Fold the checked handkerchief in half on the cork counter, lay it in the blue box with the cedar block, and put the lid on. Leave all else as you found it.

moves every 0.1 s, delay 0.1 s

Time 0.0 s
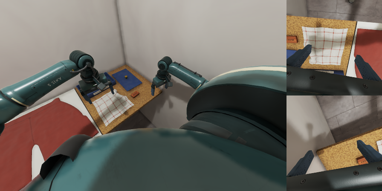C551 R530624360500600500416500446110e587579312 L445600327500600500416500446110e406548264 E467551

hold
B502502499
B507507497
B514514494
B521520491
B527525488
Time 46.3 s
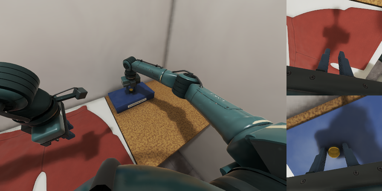C540 R480600381494598517591499542046e542549323 L440573289488598519553522418022e378517249 E483540

hold
R500499499
R501496498
R502489496
R503478493
R506469489
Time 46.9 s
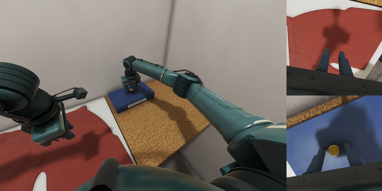C540 R481597379494598517591499542050e544548324 L440573289488598519553522418022e378517249 E483540

R511465482
R516465476
R520469470499500500500
R521473467
R519478469
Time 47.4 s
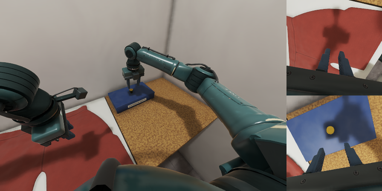C540 R487580368493598517591499542050e556544325 L440573289488598519553522418022e378517249 E483540

R516483474e523492498
R512488482e516495498
R507493489e508498499
R502498495499500500500
hold
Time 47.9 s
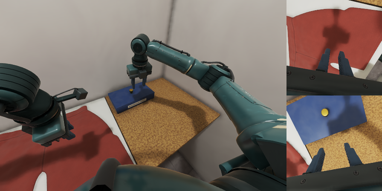C540 R495572356493598516591500542050e567541324 L440573289488598519553522418022e378517249 E483540

hold
hold
hold
hold
hold
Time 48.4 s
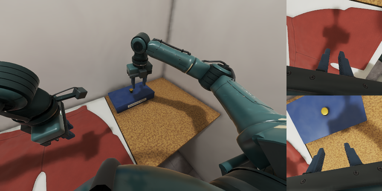C540 R495571356493599516591500542050e567541324 L440573289488598519553522418022e378517249 E483540

hold
hold
hold
hold
hold
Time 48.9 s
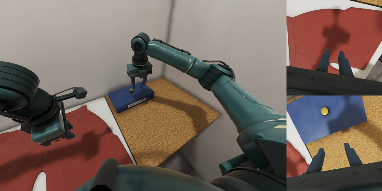C540 R495572356493599516591500542050e567541324 L440573289488598519553522418022e378517249 E483540

done
